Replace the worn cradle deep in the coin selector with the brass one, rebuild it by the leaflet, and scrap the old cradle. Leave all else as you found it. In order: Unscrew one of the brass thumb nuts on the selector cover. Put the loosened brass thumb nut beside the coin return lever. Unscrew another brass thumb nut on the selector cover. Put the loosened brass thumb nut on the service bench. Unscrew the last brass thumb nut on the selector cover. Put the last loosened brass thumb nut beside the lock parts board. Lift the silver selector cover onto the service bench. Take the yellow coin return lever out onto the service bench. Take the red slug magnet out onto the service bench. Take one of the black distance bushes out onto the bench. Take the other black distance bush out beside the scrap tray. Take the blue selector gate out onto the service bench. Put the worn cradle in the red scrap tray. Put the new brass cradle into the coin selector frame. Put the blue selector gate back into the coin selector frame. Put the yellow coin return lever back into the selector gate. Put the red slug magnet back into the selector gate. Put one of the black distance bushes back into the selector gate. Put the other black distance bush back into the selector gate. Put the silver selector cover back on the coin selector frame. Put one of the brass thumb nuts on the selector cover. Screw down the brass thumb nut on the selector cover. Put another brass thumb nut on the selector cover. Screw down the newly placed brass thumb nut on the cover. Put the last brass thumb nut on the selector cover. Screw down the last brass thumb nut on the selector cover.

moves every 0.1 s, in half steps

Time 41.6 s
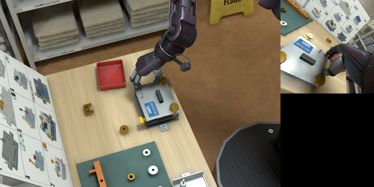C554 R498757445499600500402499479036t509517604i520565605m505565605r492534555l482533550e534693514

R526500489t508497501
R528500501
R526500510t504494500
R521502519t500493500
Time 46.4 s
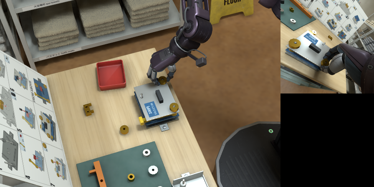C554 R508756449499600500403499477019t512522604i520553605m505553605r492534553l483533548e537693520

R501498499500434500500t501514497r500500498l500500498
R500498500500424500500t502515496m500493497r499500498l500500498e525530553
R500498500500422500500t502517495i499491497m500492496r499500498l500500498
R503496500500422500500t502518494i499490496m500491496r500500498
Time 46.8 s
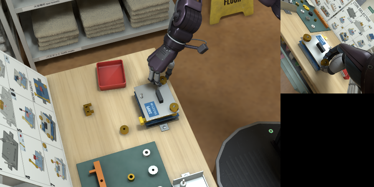C554 R508756449500600500425500434018t513522604i520553606m505552605r492534551l482533546e541697528

R501490499499436501500t501518495r500501498l500501498
R500480500499464501500r500501498
R501468499
R501456499500498500500
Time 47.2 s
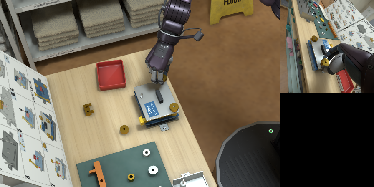C554 R508753449499600499447499415017t513522604i521552605m505552605r492535548l482534544e543697531

R490454491500502500500r500501499l500501499
R469464472500510500500
R442480450501518499500
R423492433501522499500e456470414
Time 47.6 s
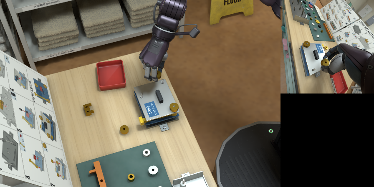C554 R502746444500600499442499418017t512522604i521552605m505552605r492536548l482535543e540693525

R411498425500524500500
R407502421501528501500
R413516426501526501500
R426538436500522503500
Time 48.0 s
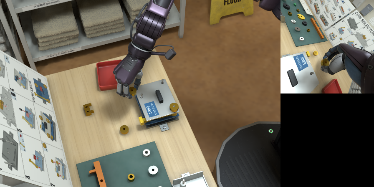C554 R484747429501600500429501429017t512522604i521552605m505552605r492536548l482535543e531691504

R447564454499516501500
R472582477499510501500e481538458
R491584492e488534478
R500570497t503518495r500501499l500501500e492528488
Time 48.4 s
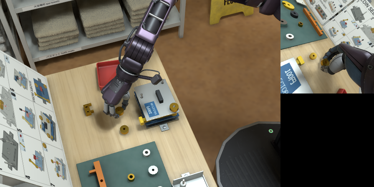C554 R476761423501600500424500435017t512522604i521552605m505552605r492536548l482535543e527698494

R501550499
R503530500
R503518500
hold
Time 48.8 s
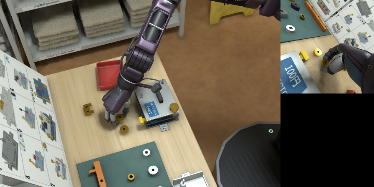C554 R476769423500600500424500435017t513522605i521552605m505552605r492536547l482535543e526701493

hold
hold
Rt501510498i498495499m500496499
Rt500501500i500499500m500499500
Rt500498500i500502500m500502500
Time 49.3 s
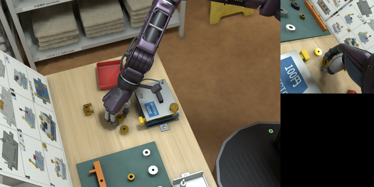C554 R476769423500600500424500435019t513521605i521553606m505553605r492536547l482535543e526702493

Rt500496500i500503500m500504500
Rt500492500i500510500m500511500r500500501l500500501
Rt500490500i499512500m500512500r500499504l500498502
Rt500490500i499508500m500508500r500497504l501498505
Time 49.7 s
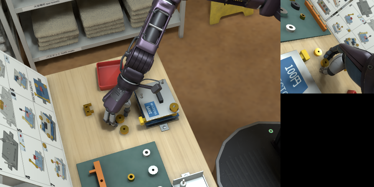C554 R476769423500600500424500435035t513514605i521562606m505562605r492536548l481535544e526702493

Rt500493499m500504500r500499503l500499503
Rt499500500
Rt500504500r500500502l500500501
R501488499
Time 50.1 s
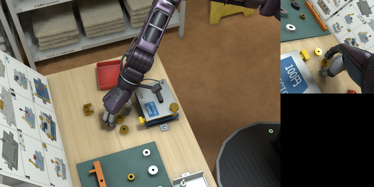C554 R476769423500600500424500435042t513510605i520565606m506565605r492535552l481534547e526702493

R501466499t500503500l500500501
R503444500r500500502l500500501
R504434498m500499500l500500501
R510432498r500500502l501499502
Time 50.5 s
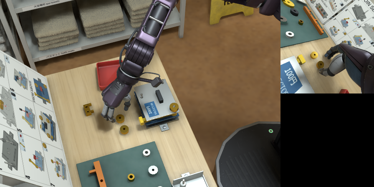C554 R476760423500600499424500435040t513513605i520565606m506566605r492534554l481534548e527698495

R523430499501502501500e513456512
R547438499500504500500e518450519
R579456499500506500500
R603480499500506500500
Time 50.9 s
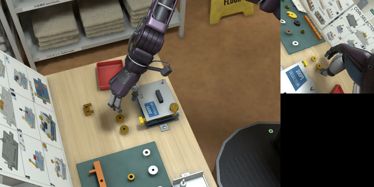C554 R485749423500600499422499437039t513513605i520565606m505565605r492534555l482533550e530689498

R615492499500508500500
R617498499500508500500e516472515
R617502499500508500500e514474505
R602514498500506500500e506486497
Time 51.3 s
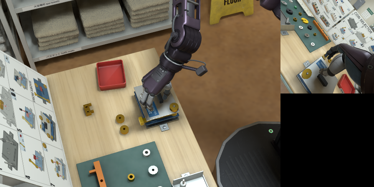C554 R507748423498600499419498441039t513513605i520565606m505565605r492534555l482533550e533683502

R568538497e494508489
R532552497500502497500
R513544498
R504524498
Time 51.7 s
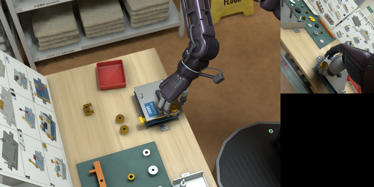C554 R516756423499600499418499443039t513513605i520565606m505565605r492534555l482533550e532686500

hold
hold
R503500500
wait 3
R496498486
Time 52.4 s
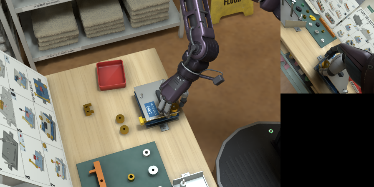C554 R516757423499600499418499443039t513513605i520565606m505565605r492534555l482533550e531687500

R490498478
R485500478
R481498491
R483498506
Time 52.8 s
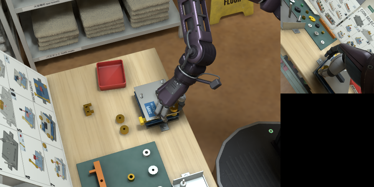C554 R513757420500600499418499443044t514508605i520565606m505565605r492534555l482533550e530687497

R487500518t498507500
R485500519t496509500
R478500518t492510499
R472500510t489511499
